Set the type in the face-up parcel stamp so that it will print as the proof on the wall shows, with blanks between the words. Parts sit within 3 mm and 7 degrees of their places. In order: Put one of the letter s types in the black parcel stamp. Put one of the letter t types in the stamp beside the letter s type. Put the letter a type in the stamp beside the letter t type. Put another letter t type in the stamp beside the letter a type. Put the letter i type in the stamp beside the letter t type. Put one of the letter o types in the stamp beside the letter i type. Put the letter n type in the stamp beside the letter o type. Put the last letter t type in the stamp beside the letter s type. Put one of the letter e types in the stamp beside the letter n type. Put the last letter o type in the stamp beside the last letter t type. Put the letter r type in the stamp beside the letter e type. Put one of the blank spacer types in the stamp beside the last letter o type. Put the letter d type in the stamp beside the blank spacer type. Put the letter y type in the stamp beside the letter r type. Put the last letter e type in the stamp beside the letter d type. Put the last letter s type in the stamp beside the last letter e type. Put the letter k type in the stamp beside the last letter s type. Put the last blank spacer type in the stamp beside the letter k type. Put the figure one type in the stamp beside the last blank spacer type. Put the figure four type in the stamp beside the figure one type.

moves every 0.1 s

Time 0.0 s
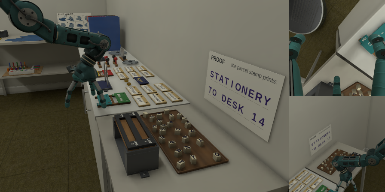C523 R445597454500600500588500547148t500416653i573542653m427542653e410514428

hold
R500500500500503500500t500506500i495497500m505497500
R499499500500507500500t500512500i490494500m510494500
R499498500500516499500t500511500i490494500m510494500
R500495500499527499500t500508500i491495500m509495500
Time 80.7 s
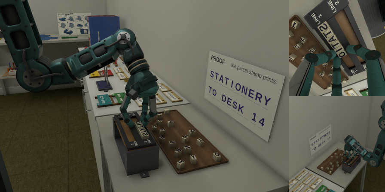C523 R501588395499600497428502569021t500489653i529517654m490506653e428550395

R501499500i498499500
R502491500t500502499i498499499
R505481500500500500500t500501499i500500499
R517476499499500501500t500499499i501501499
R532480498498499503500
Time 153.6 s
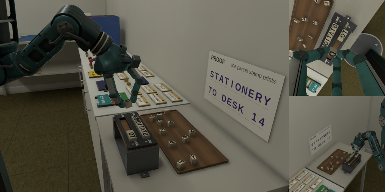C523 R488569386521598502406520471014t500472652i507504653m492505652e404546396

R500525500e498522501
R500522500e500522500
R500520500e501522500
R500521500e501522500
R500522500e500522500
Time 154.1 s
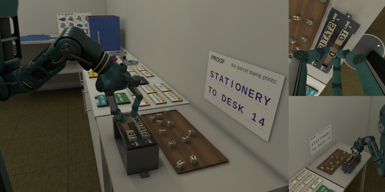C523 R488581386521598502406520471014t500472652i507504653m492505652e403557396

R500519500e502522500
R500512500e504520499
hold
hold
hold
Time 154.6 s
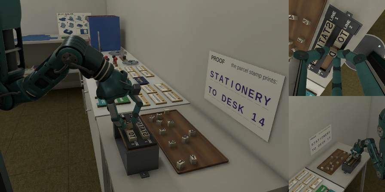C523 R488585386521598502406520471014t500472652i507504653m492505652e404564396

hold
hold
R500504500
R499507500501499501500
R499507500
R499504500
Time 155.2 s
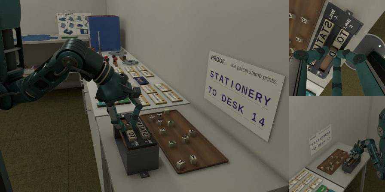C523 R488587386520598503407520470014t500472652i507504653m492505652e404564396

R499501499499500501500
R499500499499500504500
R503500500496500512500
R506500500494500518500
R506501499496500514500
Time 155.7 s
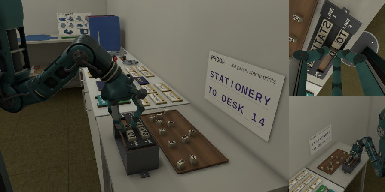C523 R488587386505600497405504470014t500472652i507504653m492505652e413565393

R504502498
R501503497
R500501497
R500501498
R501501499
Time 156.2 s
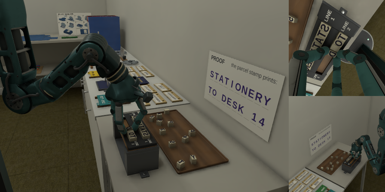C523 R489588385500600497405499470014t500472652i507504653m492505652e417565392

hold
hold
hold
Rt500494500i503502500m498501501
Rm497502501
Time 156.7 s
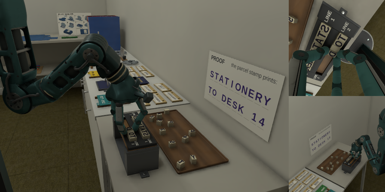C523 R489588385500600497405499470015t500471652i508504653m492505652e417565392

Rt500495499m496502501
Rt500496500
Ri499500500
Rt500498502m499500501
Rt500500502m501499501
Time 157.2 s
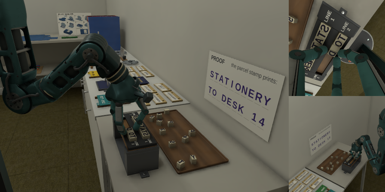C523 R489588385500600497405499470021t500467652i510506653m489506653e417565392

Rt500501502m503498500
Rt500502502m504498500
Rt500502500m504498499
Rt500501499m503498498
Rt500498498m499500499
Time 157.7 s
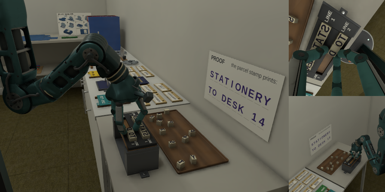C523 R489588385501600497405500470017t500469653i509505653m493504653e417565392

R500499500t500498497m499501498
R501490500m497502499
R504480500t500499500m498501500
R516476499500497500500m499500501
R530479497501494499500t500500502
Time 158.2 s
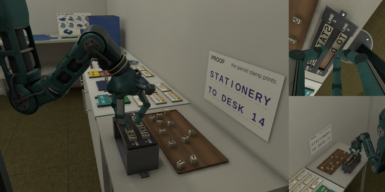C523 R491582385501600497405500468020t500467651i509505653m490506652e424565391

R546488496502492499500
R557499495502491499500
R563512495501489499500
R562522495501489499500
R557531495501490500500
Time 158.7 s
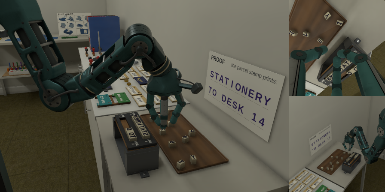C523 R520583382501600499412501453020t500467653i509505653m491505652e448560386

R551536495500491500500
R540536496500492500500
R528532497500494500500
R516525498500496500500
R507517499
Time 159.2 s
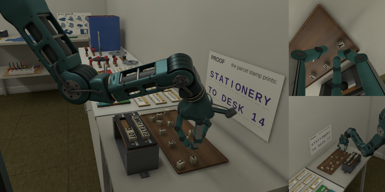C523 R538599381499600500418499442020t500467653i509505653m491505652e461553383

R502509500
hold
hold
hold
Rt500510500i507504500
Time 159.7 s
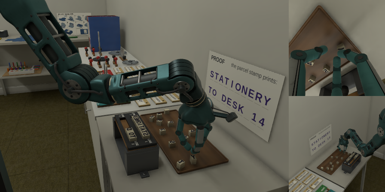C523 R539602381500600500419500442019t500468653i509505653m491505652e461553383

Rt500509503
Rt500510502i507504499
Rt500513499i507504499
Rt500513497i508505499
Rt500509498i510506500
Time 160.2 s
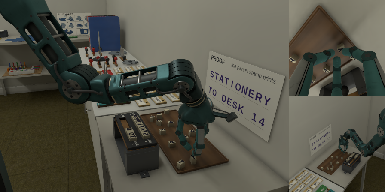C523 R539602380500600500419500442015t500487653i521512651m491505652e460553383

Ri511506501
hold
hold
hold
R501505500
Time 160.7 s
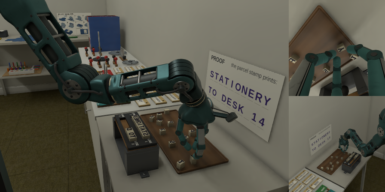C523 R539602380500600500419500442021t500489652i530517652m491505652e460553383

R501511501
R501514501
R500513500
R500508500
hold
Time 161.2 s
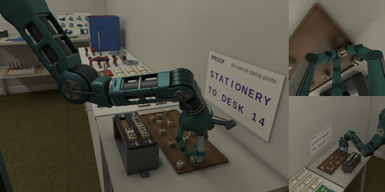C523 R539607381500600500419500442021t500489652i530517652m491505652e460553384

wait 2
Rt500502500i497498501m502499500
hold
Ri496498500
Ri495497500
Ri495497499
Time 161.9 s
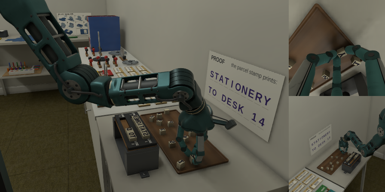C523 R539607381500600500419500442016t500491653i526515653m492505652e460554384

Rt500501500i495497499
Ri494497499m502499500
Rt500502500m503498500
Rt500503499i493496498
Rm504498499
Rt500503498m504498498
Rt500503497m502499498
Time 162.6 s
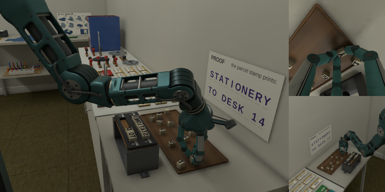C523 R539607381500600500419500442014t500491653i525514654m493504654e460554384

R500499500
R500494500500500499500
R500489501499497498500
R500483502497487496500
R501480505494475494500
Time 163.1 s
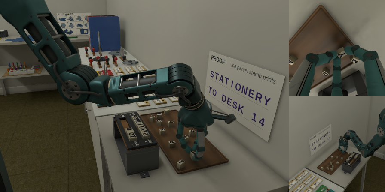C523 R539603381503600498423501436014t500492652i525514654m492504653e460554384

R503481506490463491500
R504485508487456489500
R505490509485453489500
R506493509484452490500
R507494509482452491500
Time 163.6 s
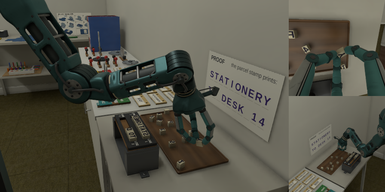C523 R542596385528595486488489401014t500492652i525514654m492504653e460554385

R507495508480452492500
R507497509478453492500
R507498509477453492500
R506498510476454493500
R505497510475455493500
